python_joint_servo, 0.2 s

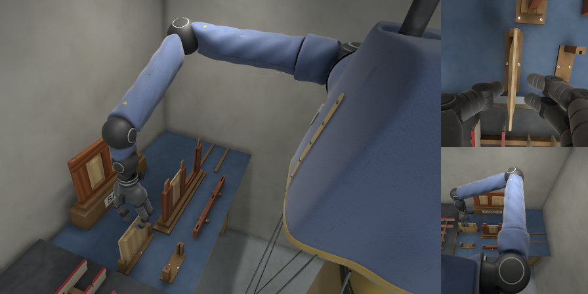R joints 90 9 -116 101 -65 -4 2, 643 89 200, -1 0 -100, -100 3 1, 30, tips 0 -26 176, 15 26 177, -15 25 178. Torso joints 933. Base. Camera 246 601 972, 19 -80 -58, -95 -30 11
arm.servo_j([1.574, 0.163, -2.020, 1.767, -1.134, -0.073, 0.039])
arm.gripper.move(0.030)
arm.move_thumb(0.000, -0.026, 0.176)
arm.move_index(0.015, 0.026, 0.177)
arm.move_middle(-0.015, 0.025, 0.178)
torso.move(0.933)
base.move(0.000, 0.000, 0.000)

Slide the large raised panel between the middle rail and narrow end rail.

arm.servo_j([1.554, 0.153, -2.035, 1.738, -1.115, -0.087, 0.023])
arm.gripper.move(0.024)
arm.move_thumb(0.000, -0.023, 0.175)
arm.move_index(0.015, 0.023, 0.177)
arm.move_middle(-0.015, 0.022, 0.177)
torso.move(0.929)
